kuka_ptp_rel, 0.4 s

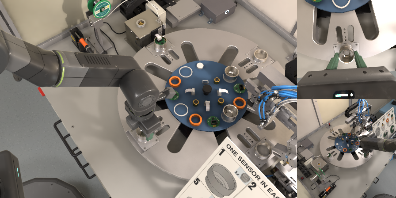R joints -8 44 83 0 53 -7, 583 4 38, 0 0 -100, 25 -97 0, 46. Torso joints 493. Base. Camera 479 -371 877, 16 48 -86, 93 -36 -3

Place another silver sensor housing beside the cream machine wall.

PTP_REL {A1 -0.01, A2 -0.06, A3 0.10, A4 0.00, A5 -0.03, A6 0.01}
GRIP(56.7)
